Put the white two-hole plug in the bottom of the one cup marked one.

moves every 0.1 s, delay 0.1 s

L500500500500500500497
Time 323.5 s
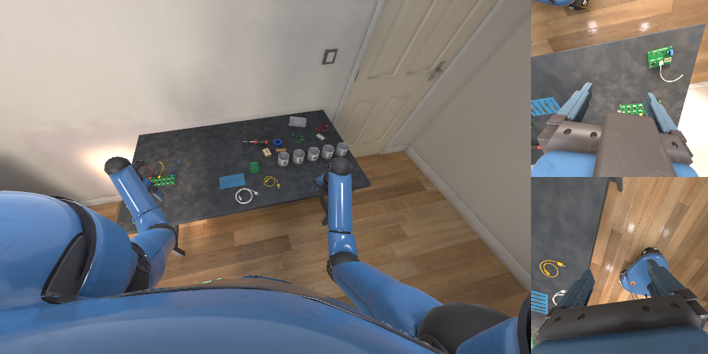C555 R567683347500600505567503426094e561645268 L369685349497600503401497514094e422639287

L504500500500502501500
L509501501500506502491
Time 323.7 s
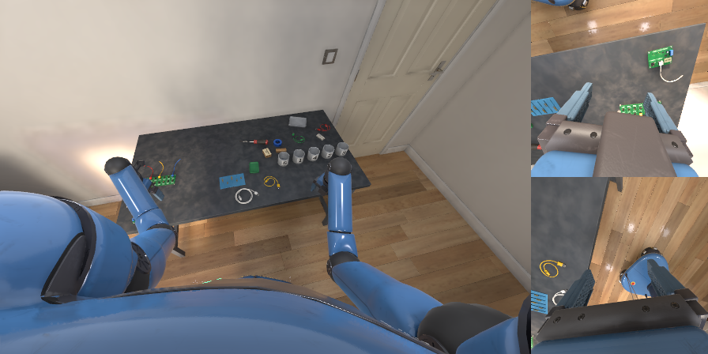C555 R567683347500600505567503426094e561645268 L370685349497600503401496515094e422640286

L517503503500512503500
L526505504499517504492
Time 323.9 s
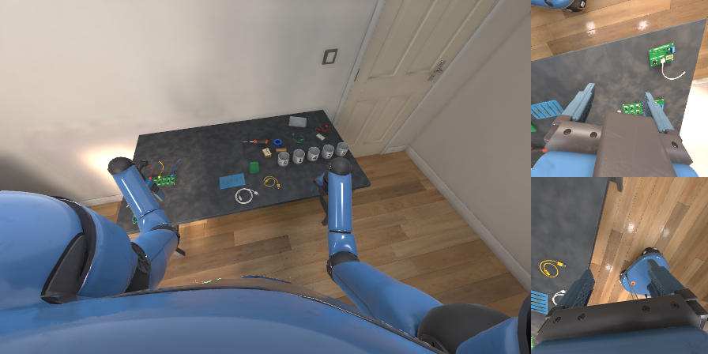C555 R567683347500600505567503426094e561645268 L374686350495600504403494524085e425641285

L533506506499522505500
L538507507499526506491
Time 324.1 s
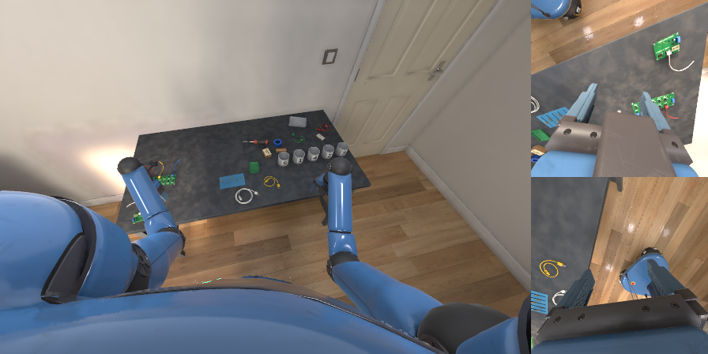C555 R567683347500600505567503426094e561645268 L381687351492600504409491540077e430643283

L541508507499528507500
L542508507499529507491
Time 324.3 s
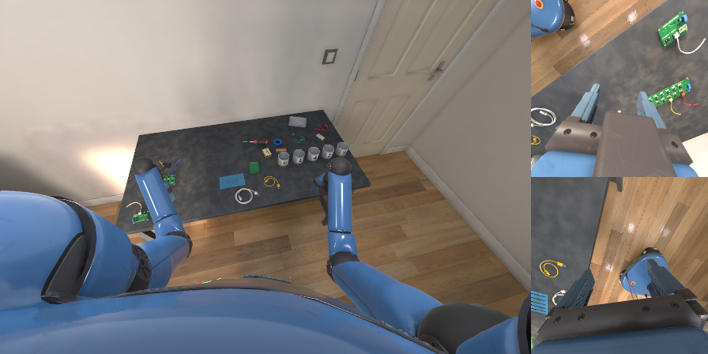C555 R567683347500600505567503426094e561645268 L390689353487599505420487559068e435646281

L542508508499529506500
L542508508499528506492
